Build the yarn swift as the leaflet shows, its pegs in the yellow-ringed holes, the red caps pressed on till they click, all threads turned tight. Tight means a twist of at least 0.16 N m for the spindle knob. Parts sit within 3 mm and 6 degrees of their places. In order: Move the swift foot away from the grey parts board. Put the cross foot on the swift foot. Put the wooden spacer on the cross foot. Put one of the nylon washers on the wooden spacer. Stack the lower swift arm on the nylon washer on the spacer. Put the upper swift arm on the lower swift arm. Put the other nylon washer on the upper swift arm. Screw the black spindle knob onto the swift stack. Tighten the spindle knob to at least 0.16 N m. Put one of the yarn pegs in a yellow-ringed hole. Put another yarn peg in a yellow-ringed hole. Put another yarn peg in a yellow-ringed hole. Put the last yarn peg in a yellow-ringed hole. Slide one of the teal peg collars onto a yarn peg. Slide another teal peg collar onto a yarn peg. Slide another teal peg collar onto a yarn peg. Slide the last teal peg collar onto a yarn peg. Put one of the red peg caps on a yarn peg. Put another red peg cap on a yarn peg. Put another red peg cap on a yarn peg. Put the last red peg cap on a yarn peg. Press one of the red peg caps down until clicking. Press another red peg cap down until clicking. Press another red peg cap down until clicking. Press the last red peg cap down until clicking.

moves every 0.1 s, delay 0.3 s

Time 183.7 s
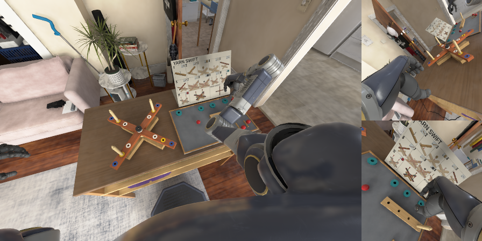C556 R571618379500600498452501588015t515526625i515568626m506543574r490540566l479539560e541612314 L361606278521591535452541422056t515489625i521418626m504418625r487417622l473416609e390595194 E481556

R539515502
R522516501
R508513500
R502507499
hold
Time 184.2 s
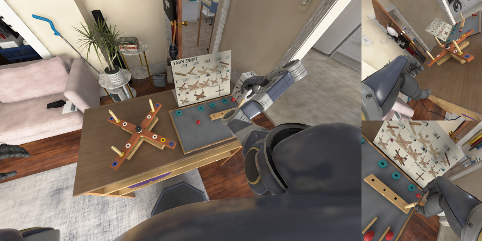C556 R597625381500600499452501588015t515526625i515568626m506543574r490540566l479539560e558606318 L361606278521591535452541422056t515489625i521418626m504418625r487417622l473416609e389595194 E481556

hold
hold
hold
R500501500
R499501500
hold
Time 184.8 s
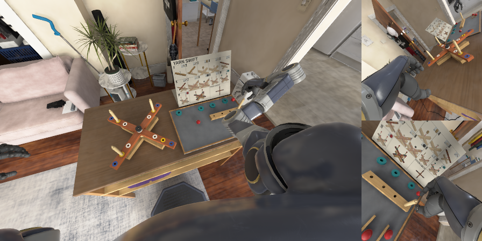C556 R599628381500600499452501588015t515526625i515568626m506543574r490540566l479539560e559607317 L361606278521591535452541422056t515489625i521418626m504418625r487417622l473416609e390595194 E481556

R500501499
hold
hold
R502509500
R503518500
R502524500
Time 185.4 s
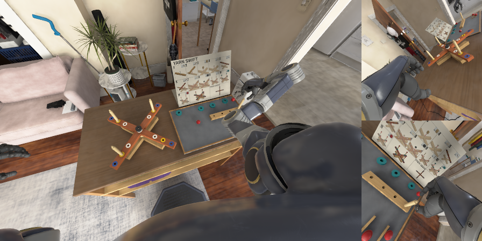C556 R598628381500600499452501588015t515526625i515568626m506543574r490540566l479539560e559607317 L361606278521591535452541422056t515489625i521418626m504418625r487417622l473416609e390595194 E481556

R501525500501500500500t500505500i500493500
R501522499
R501516499t500505500i501492500
R500509499t500505500i501492500
Rt500505500i501492500
